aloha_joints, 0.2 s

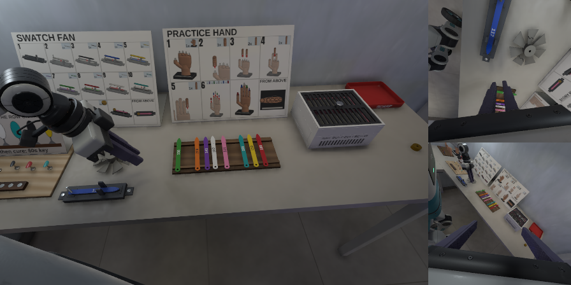R joints 78 120 -39 116 -34 80 -56, 300 -362 423, 54 55 -64, 83 -47 29, 128. L joints 73 89 -83 127 85 -58 -5, 399 316 88, 30 -27 -91, 67 74 1, 17. Torso joints 351. Base. Head 17 49. Camera 145 23 517, 63 19 -75, 29 -96 0
[1.271, 1.556, -1.454, 2.210, 1.484, -1.012, -0.088, 0.14, 1.357, 2.100, -0.684, 2.028, -0.586, 1.400, -0.970, 1.00, 0.351, 0.000, 0.000, 0.000, 0.299, 0.849]

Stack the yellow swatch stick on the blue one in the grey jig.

[1.329, 1.328, -1.500, 2.224, 1.240, -1.086, 0.431, 0.14, 1.359, 2.101, -0.689, 2.029, -0.586, 1.399, -0.973, 1.00, 0.351, 0.000, 0.000, 0.000, 0.299, 0.848]
